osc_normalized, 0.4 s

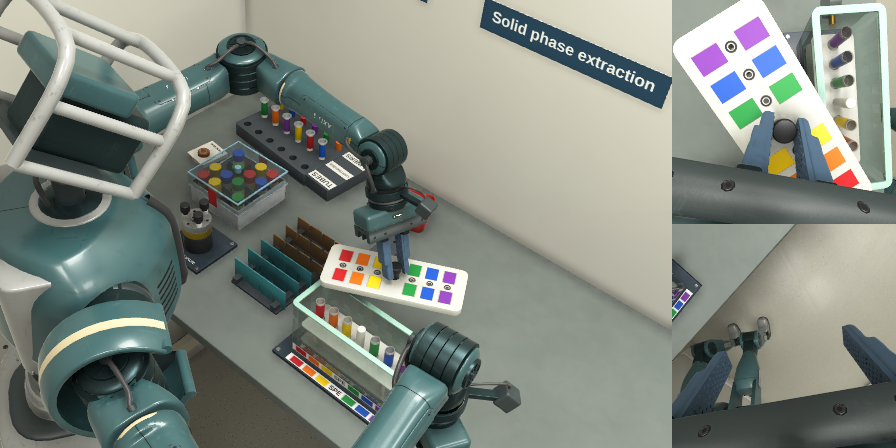R 381 -380 276, 0 0 -100, 0 -100 0, 110. L 514 18 186, 8 -34 -94, -98 -21 0, 21. Base. Camera 59 -855 1188, 27 68 -68, 95 -32 6

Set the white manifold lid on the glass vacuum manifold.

[0.000, 0.000, 0.000, 0.000, 0.000, 0.000, -1.00, -0.268, -0.202, 0.016, 0.006, 0.007, -0.426, 1.00, 0.000, 0.000, 0.000]
